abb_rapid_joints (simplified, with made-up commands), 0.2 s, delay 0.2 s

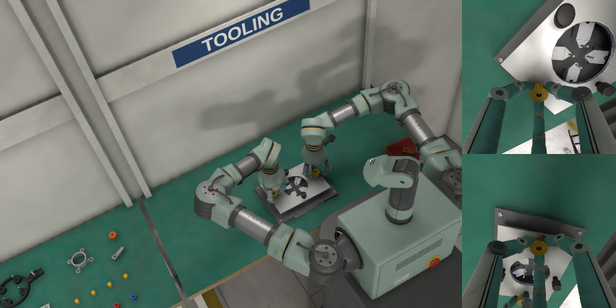R joints 97 16 -101 99 -114 95 70, 469 -23 58, -1 0 -100, -96 28 1, 24, tips 0 -20 147, 18 9 146, -17 11 146. L joints 101 34 -107 109 -113 92 -56, 470 152 58, 0 1 -100, -18 -98 0, 24, tips 0 20 146, 17 -10 147, -17 -10 147. Torso joints 284. Base. Camera -482 547 1535, 62 -18 -76, -45 -88 -16
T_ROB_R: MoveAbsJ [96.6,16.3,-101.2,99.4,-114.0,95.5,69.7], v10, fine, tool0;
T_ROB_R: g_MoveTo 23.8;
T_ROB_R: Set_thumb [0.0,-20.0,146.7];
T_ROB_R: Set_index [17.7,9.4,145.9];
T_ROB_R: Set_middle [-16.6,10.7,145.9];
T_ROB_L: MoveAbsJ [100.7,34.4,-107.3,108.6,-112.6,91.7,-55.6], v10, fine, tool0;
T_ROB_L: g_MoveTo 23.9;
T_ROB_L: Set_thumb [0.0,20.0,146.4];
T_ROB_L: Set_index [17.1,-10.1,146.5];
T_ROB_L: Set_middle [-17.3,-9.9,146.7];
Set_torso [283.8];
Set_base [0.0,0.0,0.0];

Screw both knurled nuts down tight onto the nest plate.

T_ROB_R: MoveAbsJ [91.2,17.0,-93.7,99.6,-122.3,104.3,131.5], v150, fine, tool0;
T_ROB_R: g_MoveTo 9.2;
T_ROB_R: Set_thumb [0.0,-10.7,143.0];
T_ROB_R: Set_index [5.7,2.6,139.6];
T_ROB_R: Set_middle [-5.9,1.9,140.0];
T_ROB_L: MoveAbsJ [105.1,33.3,-113.5,108.9,-107.8,85.3,-118.3], v150, fine, tool0;
T_ROB_L: g_MoveTo 9.1;
T_ROB_L: Set_thumb [0.0,10.0,141.9];
T_ROB_L: Set_index [4.4,-1.5,139.5];
T_ROB_L: Set_middle [-3.0,-2.9,139.7];
Set_base [-0.1,-0.1,0.0];
